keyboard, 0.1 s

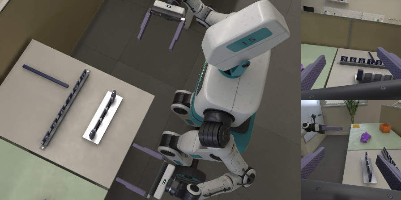R 151 1267 730, -36 22 -91, -90 19 40, 128. L 53 1335 251, -89 7 44, 41 -28 87, 128. Base. Camera 1585, 10 93 35, 99 -10 0

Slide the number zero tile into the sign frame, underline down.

B 5 0 0.6
